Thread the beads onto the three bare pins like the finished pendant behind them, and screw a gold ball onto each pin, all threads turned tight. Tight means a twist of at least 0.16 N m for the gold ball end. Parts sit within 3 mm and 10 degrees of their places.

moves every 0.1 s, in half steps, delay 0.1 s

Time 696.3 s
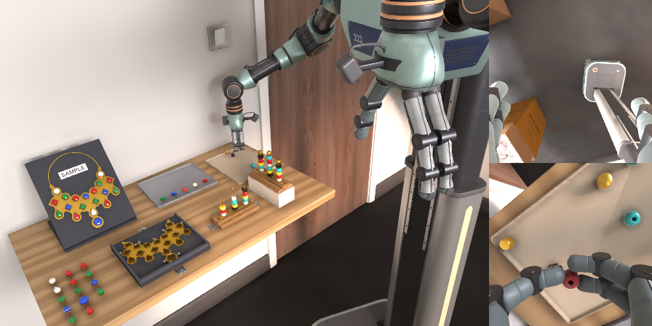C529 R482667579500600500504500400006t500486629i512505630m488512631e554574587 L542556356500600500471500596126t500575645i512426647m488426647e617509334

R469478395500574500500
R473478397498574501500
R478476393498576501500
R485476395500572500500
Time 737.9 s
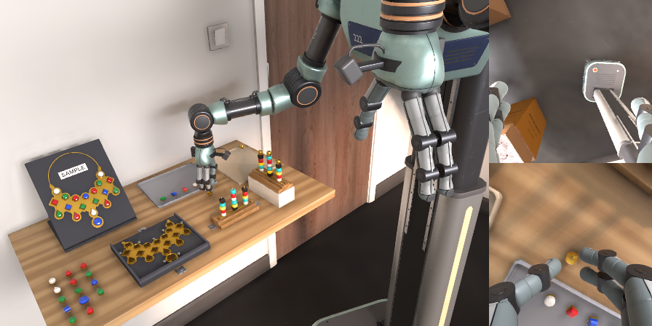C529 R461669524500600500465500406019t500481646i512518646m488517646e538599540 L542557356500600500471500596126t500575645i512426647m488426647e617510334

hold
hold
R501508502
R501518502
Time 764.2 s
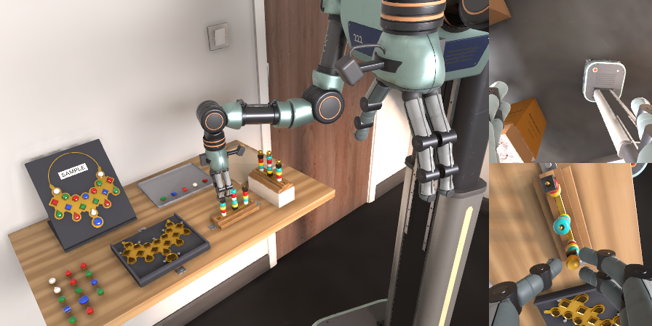C529 R472655490500600500550500413017t500483646i512517647m488516647e548602514 L542557355500600500471500596126t500575645i512426647m488426647e617509334

R500500500500384500500
R500502500500384500500
R502502499500384500500
R500500500500410500500
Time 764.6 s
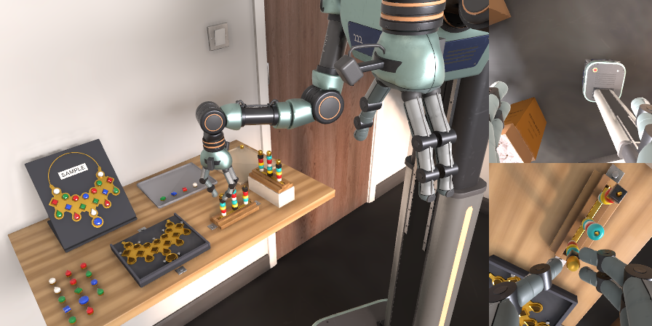C529 R472655490500600500598500480017t500483646i512517647m488516647e548602513 L542557355500600500471500596126t500575645i512426647m488426647e617509334

R500500500500456500500
R501500502
hold
hold
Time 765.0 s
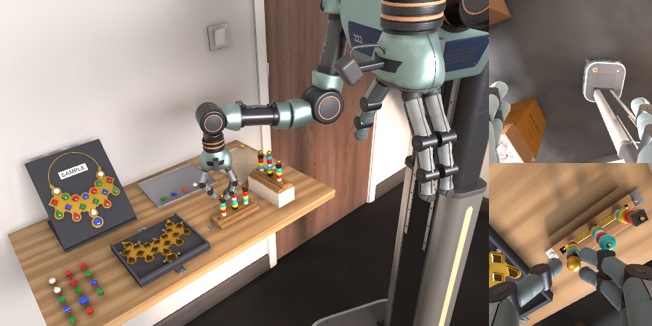C529 R472656489500600500599500510017t500483646i512517647m488516647e548602513 L542557355500600500471500596126t500575645i512426647m488426647e617509334

Rt500506500i500494500m500495500
hold
Rt500506500i500494500m500495500
Rt500506499i500494499m500495500
Rt500501499i500499499m500495500
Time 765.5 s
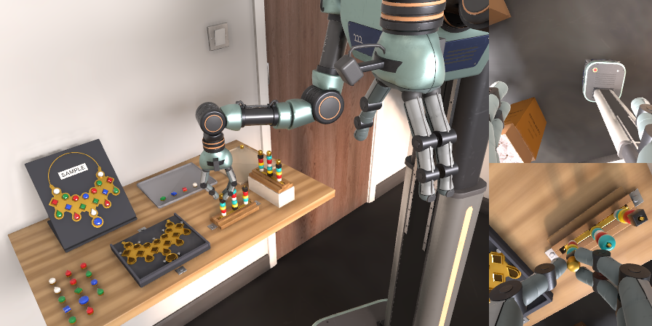C529 R472656490500600500599500510006t500488646i512511647m488511647e548602513 L542557355500600500471500596126t500575645i512426647m488426647e617509334

Rt500504498i500497499m500498499
Rt500507497i500495498m500497498
Rt500509496i500493497m500496497
R500498503498524501500t500507497i500495498m500496498
R501498504498570501500i500495498
R502500506500602500500
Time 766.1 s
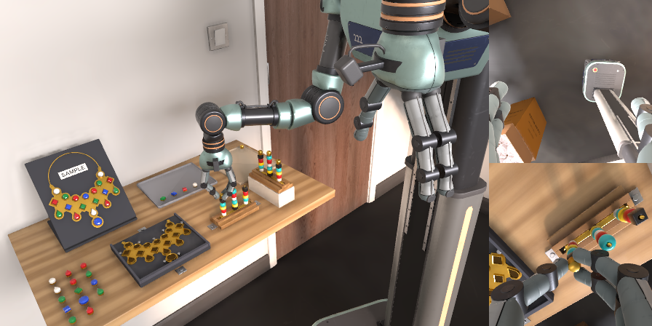C529 R472656490500600500600500504004t500490645i512511646m488511646e548602513 L542557355500600500471500596126t500575645i512426647m488426647e617509334

R504500505500614500500
R504500505500616500500t500507497i500494498m500495498
R504500505500616500500t500508497
R504500505500618500500i500493498m500494498
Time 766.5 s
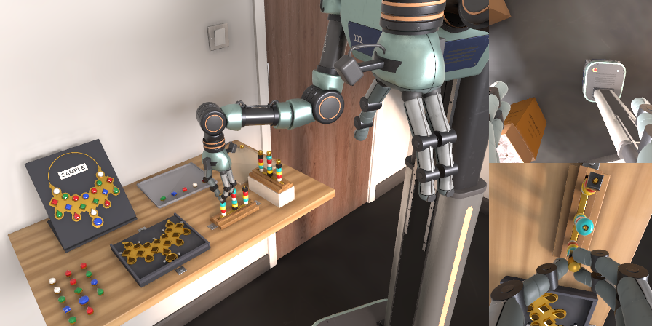C529 R472656490500600500566500425004t500490645i512510646m488511646e548602514 L542557355500600500471500596126t500575645i512426647m488426647e617509334

R505500504498616501500
R504500502498616501500
R504500502500618500500
R504498502500616500500
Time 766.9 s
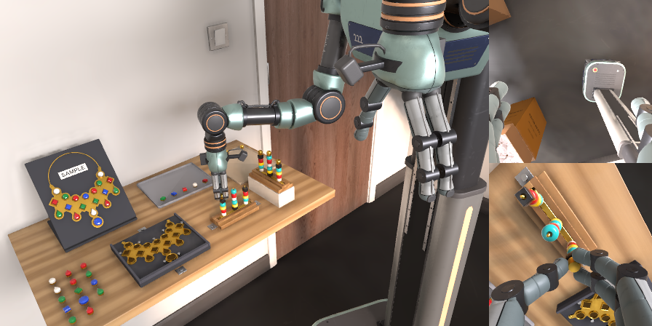C529 R473656490500600500498500400003t500490645i512510647m488510646e549602514 L542557355500600500471500596126t500575645i512426647m488426647e617509334

R503500500500616500500
R503500500500616500500
R504498499500618500500
R502500499500616500500
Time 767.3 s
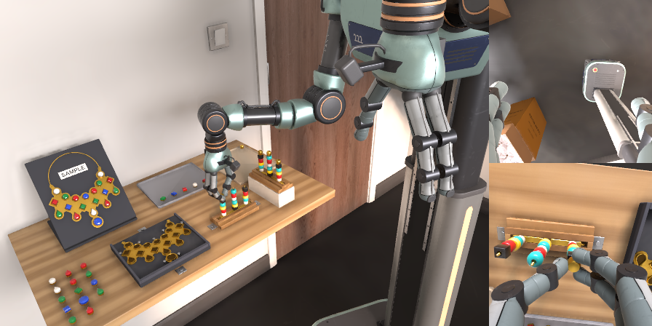C529 R473656490500600501424501435003t500490645i512510647m488510646e549602514 L542557355500600500471500596126t500575645i512426647m488426647e617509334

R502500499500614500500
R502498499498614501500
R502500499500618500500
R499500498500616500500
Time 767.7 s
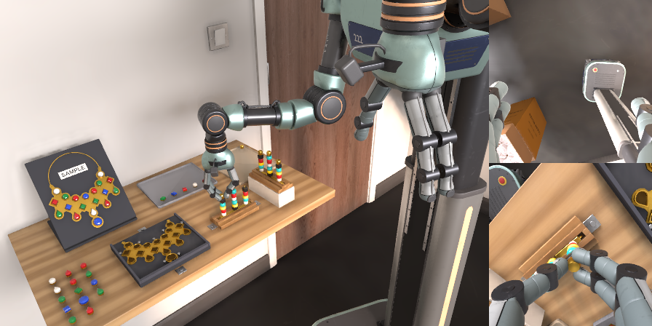C529 R474656489500600500401500513003t500490645i512510647m488510646e549602513 L542557355500600500471500596126t500575645i512426647m488426647e617509334

R499498498500616500500
R497498500500616500500
R498500501500614500500
R498500501500614500500
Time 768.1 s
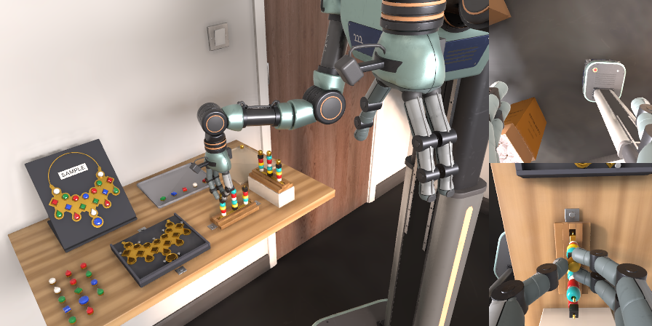C529 R473656489501600500444500583003t500490645i512510647m488510646e549602513 L542557355500600500471500596126t500575645i512426647m488426647e617509334

R500500503500618500500
R500498503500616500500
R498498504500614500500
R498500504500616500500
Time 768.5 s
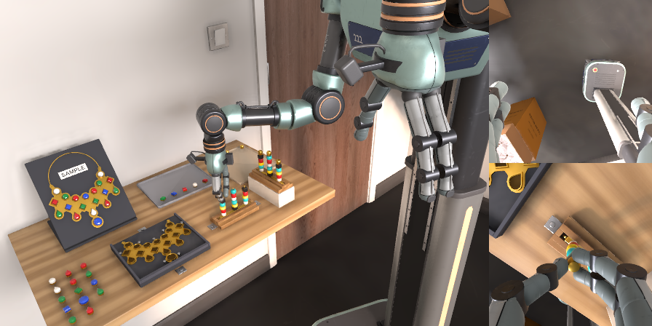C529 R473656489500600500524500597003t500490645i512510647m488510646e548602513 L542557355500600500471500596126t500575645i512426647m488426647e617509334

R499500506500618500500
R501498504500590500500
R501498504500546500500
hold
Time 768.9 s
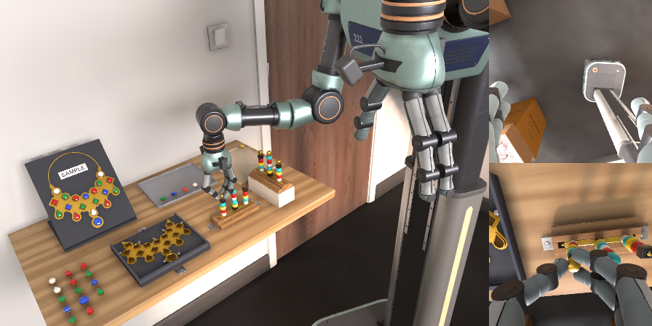C529 R472656489500600500585500552003t500490645i512510647m488510646e548602513 L542557355500600500471500596126t500575645i512426647m488426647e617509334

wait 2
Rt500504498i500497499m500497499
Rt500501500i500499500m500499500
R501500502t500498500i500502500m500502500
Rt500497500i500503500m500503500
Rt500496500i500504500m500504500
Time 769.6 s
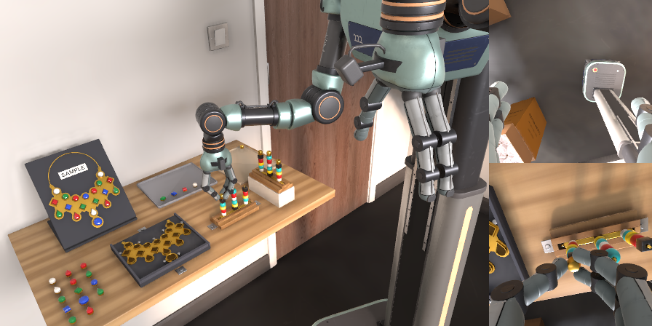C529 R472656489500600500588500547005t500488646i512511647m488511647e548602513 L542557355500600500471500596126t500575645i512426647m488426647e617509334

Rt500495500i500506500m500506500
Ri500505500m500506500
Rm500503500
Ri500501500m500500501
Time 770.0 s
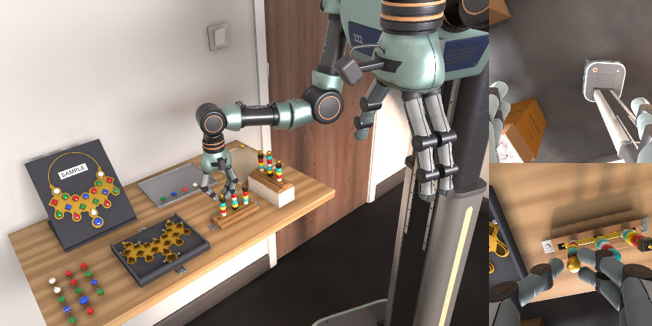C529 R472656489500600500588500547016t500483646i512516647m488516646e548602513 L542557355500600500471500596126t500575645i512426647m488426647e617509334

Rm500499500
R501496502500476500500
R503494500500430500500
R503494500500398500500
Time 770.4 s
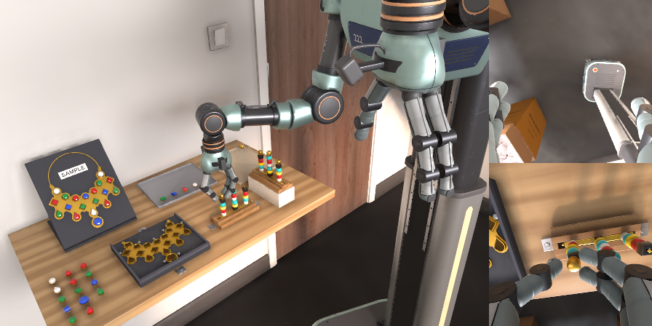C529 R472656489500600500582500558017t500483646i512517647m488517647e548602513 L542557355500600500471500596126t500575645i512426647m488426647e617509334

R504494502500386500500
R504496502500384500500
R506498501500382500500
R506498501500382500500
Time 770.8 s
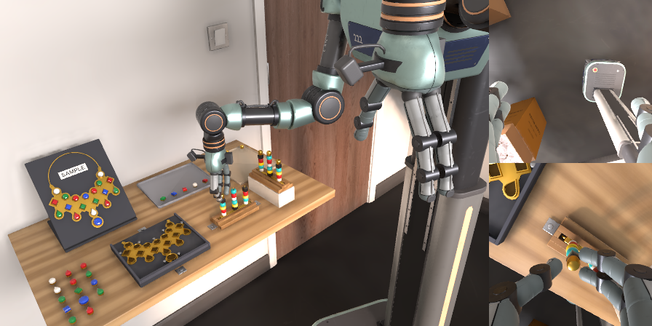C529 R473655489500600500513500599017t500483646i512517647m488516646e548602513 L542557355500600500471500596126t500575645i512426647m488426647e617509334

R504498502498382501500
R502498503497382500500
R504498505500382500500
R504498505500384500500
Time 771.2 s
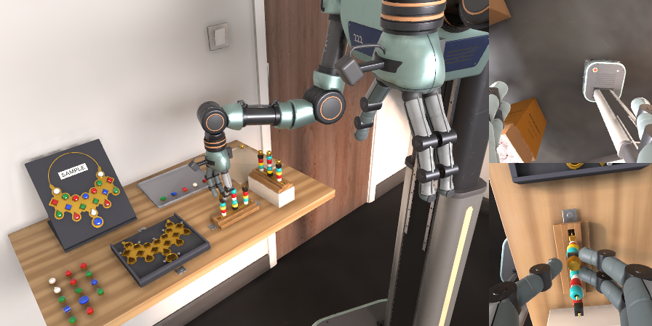C529 R473655489500600500434500575017t500483646i512517647m488516646e549602513 L542557355500600500471500596126t500575645i512426647m488426647e617509334

R504500505500386500500
R502500506500386500500
R502498506500382500500
R499498506500382500500
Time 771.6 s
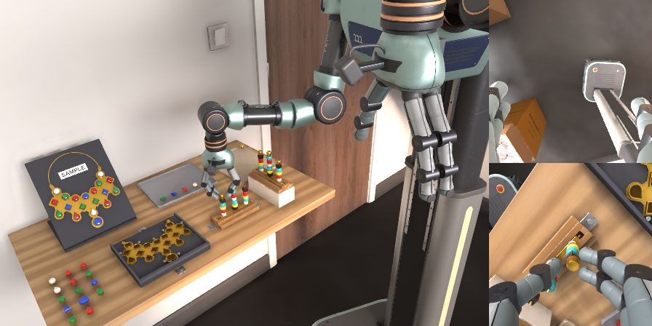C529 R474655490500600500400500502017t500483646i512517647m488516646e550602513 L542557355500600500471500596126t500575645i512426647m488426647e617509334

R499498506500384500500
R499498506500386500500
R499498506500384500500
R498500504500384500500
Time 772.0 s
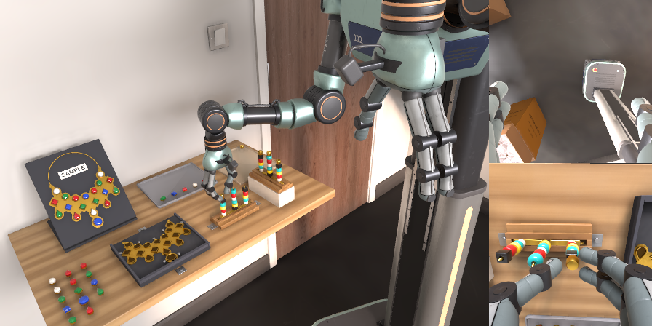C529 R473655490500600500433500426017t500483646i512517647m488516646e549602513 L542557355500600500471500596126t500575645i512426647m488426647e617509334

R498500504500386500500
R500498503500386500500
R498498501500384500500
R498498501500382500500
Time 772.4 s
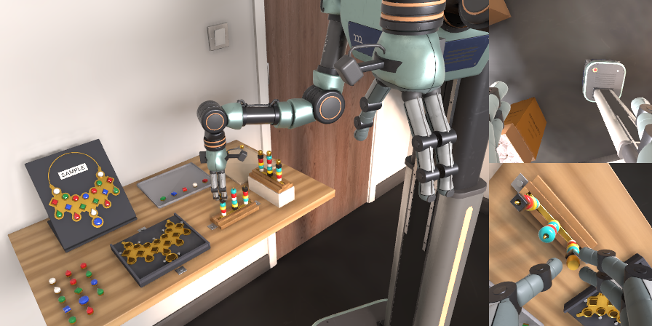C529 R473655490500600500521500402017t500483646i512517647m488516646e549602514 L542557355500600500471500596126t500575645i512426647m488426647e617509334

R498498501500384500500
R498500501500386500500
R500502500500386500500
R500502500500384500500
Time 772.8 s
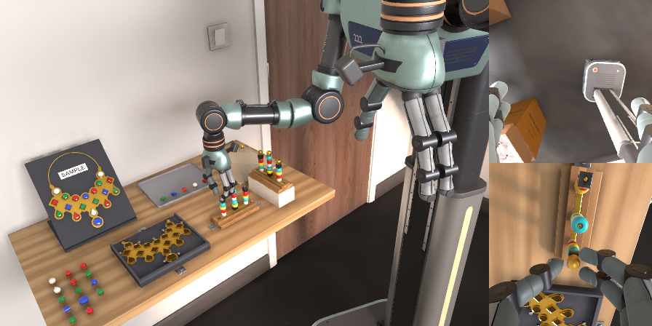C529 R472655490500600500587500450017t500483646i512517647m488516646e548602514 L542557355500600500471500596126t500575645i512426647m488426647e617509334

R502502499500384500500
R502500499500408500500
R500500500500452500500
hold
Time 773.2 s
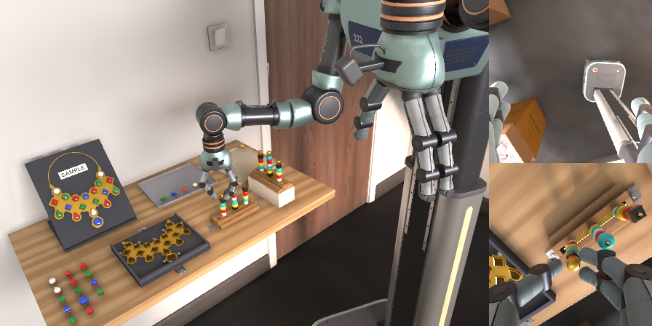C529 R472656489500600500600500509017t500483646i512517647m488516646e548602513 L542557355500600500471500596126t500575645i512426647m488426647e617509334

hold
R502498503
Rt500506500i500494500m500495500
hold
Rt500506500i500494500
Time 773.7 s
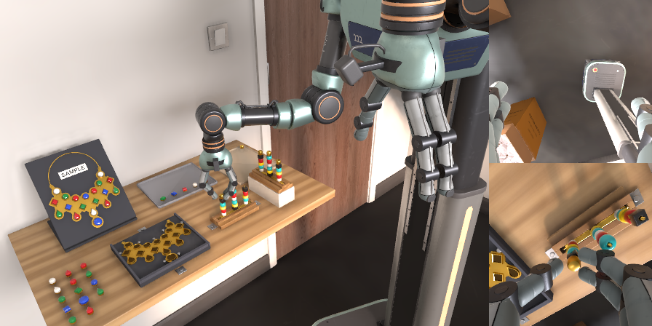C529 R472656489500600500599500510010t500487646i512514647m488514647e548602513 L542557355500600500471500596126t500575645i512426647m488426647e617509334

Rt500506500i500494500m500495500
Rt500501499i500499499m500495500
Rt500503499i500497499m500499500
Rt500506497i500495497m500498498
Rt500508497i500493498m500497498
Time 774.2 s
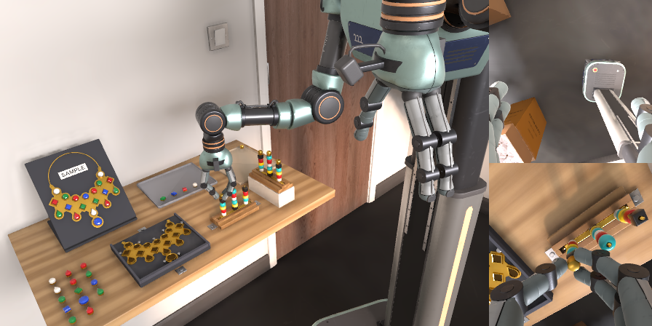C529 R472656489500600500599500510006t500488646i512512647m488511647e548602513 L542557355500600500471500596126t500575645i512426647m488426647e617509334

R501500504500524500500i500494498
R501500504500570500500i500494498
R502500506500604500500m500496499
R502500506498612501500
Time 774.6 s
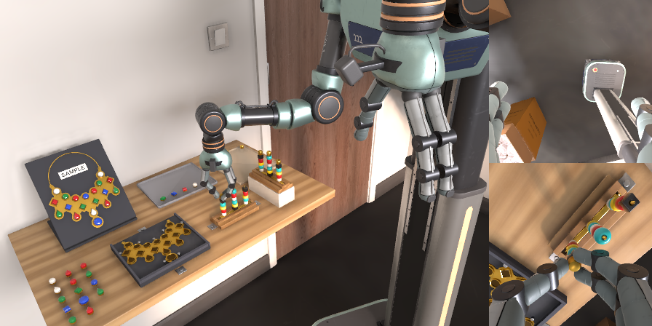C529 R472656490500600500598500478004t500490646i512511647m488511646e548602513 L542557355500600500471500596126t500575645i512426647m488426647e617509334

R504500505498616501500
R504500505500614500500t500507497i500493497m500495498
R505500504500618500500
R504500502500618500500t500508497
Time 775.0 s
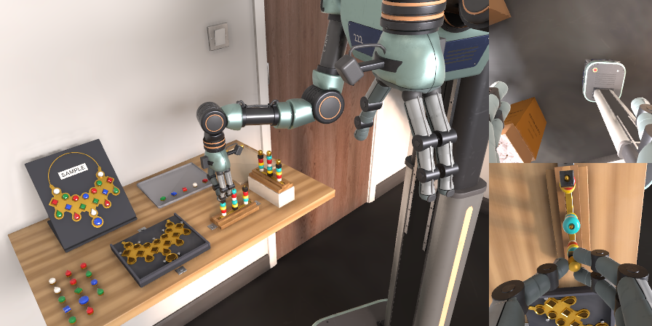C529 R472656490500600500539500408004t500490645i512511647m488510646e549602514 L542557355500600500471500596126t500575645i512426647m488426647e617509334

R504500502500616500500t500509496i500493497
R504500502500616500500m500495498
R504500502500614500500
R503500500500614500500
